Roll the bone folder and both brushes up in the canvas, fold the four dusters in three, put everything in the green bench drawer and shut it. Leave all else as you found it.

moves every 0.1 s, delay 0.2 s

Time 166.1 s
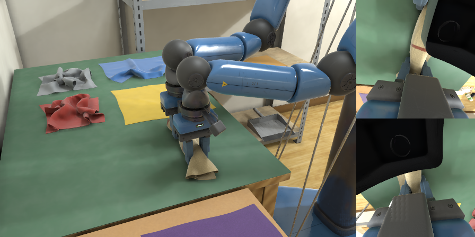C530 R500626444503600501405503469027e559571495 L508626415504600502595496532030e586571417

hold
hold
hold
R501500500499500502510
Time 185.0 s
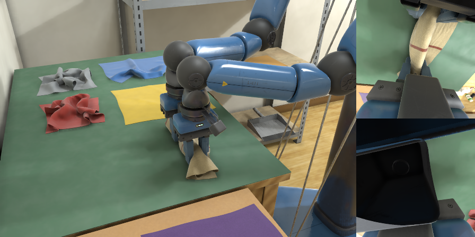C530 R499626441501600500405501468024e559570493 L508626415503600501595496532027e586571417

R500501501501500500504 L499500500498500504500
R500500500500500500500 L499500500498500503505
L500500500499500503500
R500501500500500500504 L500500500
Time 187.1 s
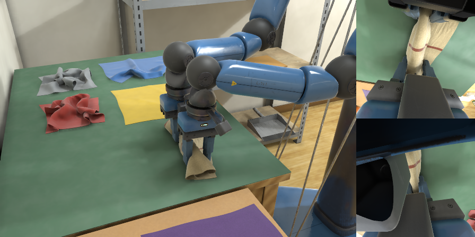C530 R499626440501600501405502468019e559570492 L509626415495600499595505532043e591573418

hold
L503502501500500499505
L503502501
L502502501500500500504
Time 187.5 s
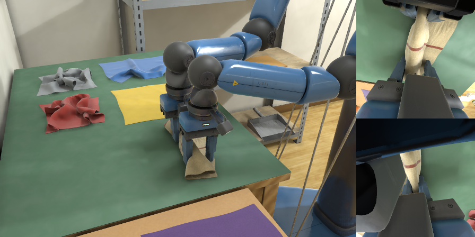C530 R499626441501600501405502468019e559570492 L509626415495600499595505532050e592573418

L503502501
L503502501500500500505
L503501501
L503502501500500500504
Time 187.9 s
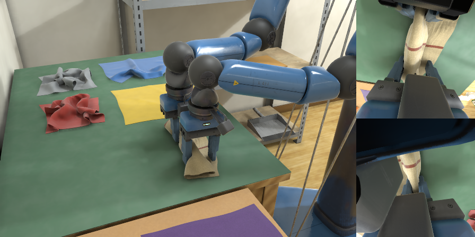C530 R499626440501600501405502468019e559570492 L510626415496600498595505532058e593574418

L503502502
L503502502500500500504
L503502501
hold
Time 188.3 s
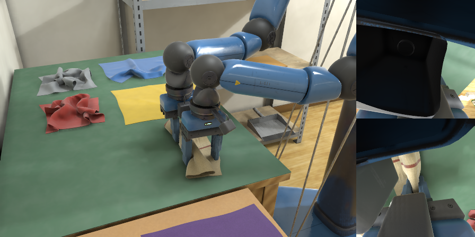C530 R499626440501600501405502468019e559570492 L511626416496600498595505532066e593574418

hold
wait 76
L498496499500500500508
L496492498500500500517
L495491497
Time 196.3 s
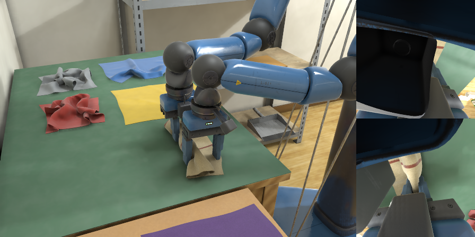C530 R499626440501600501405502468019e559570492 L512626416496600499595505532069e594574419

L495494496
L495496491
L496499486500499499500
L499500481
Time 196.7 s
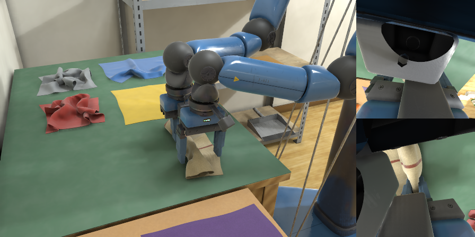C530 R499626440501600501405502468019e559570492 L510624415496600499595505532086e592573418

L500500480
L500501486
L500503493
L500507497
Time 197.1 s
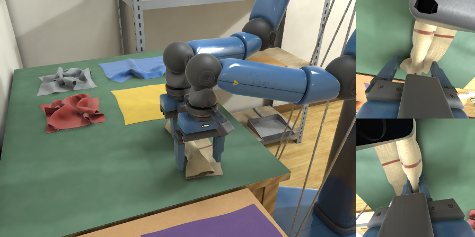C530 R499626440502600501405502468019e559570492 L509623407497600499595504532086e590572416

L500510499
L500508500
hold
hold
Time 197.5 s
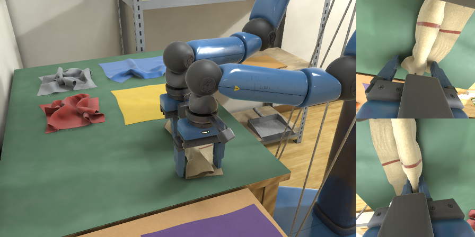C530 R499626440501600501405502468019e559570492 L509626405497600499595504532086e590572415

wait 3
L500500500
L501500501
L503501502
L504501502
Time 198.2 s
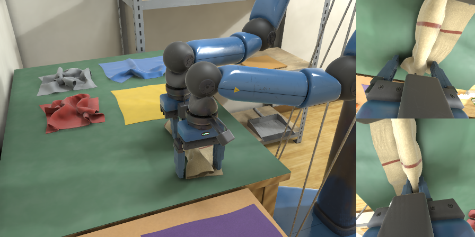C530 R499626440501600501405502468019e559570492 L509626405497600499595503532086e590572415

L505501502500501500500
L505501502
L505501502
L504501501
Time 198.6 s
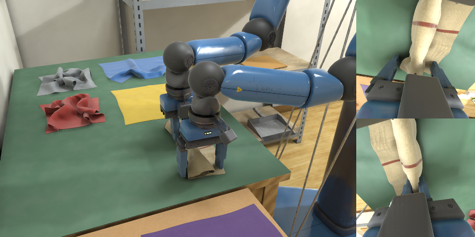C530 R499626440501600501405502468019e559570492 L510626406497600499595504532086e592573415

L504501501
L504501502500500500497
L505502502
L505502502500500500496
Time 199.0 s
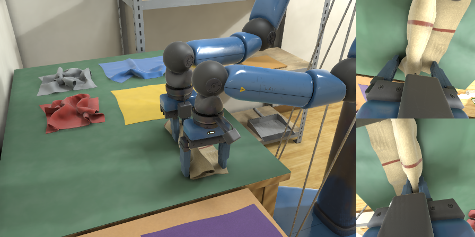C530 R499626440501600501405502468019e559570492 L512626407497600499595503532086e593574416

L505501502
L505501502
L504501501
L503502501
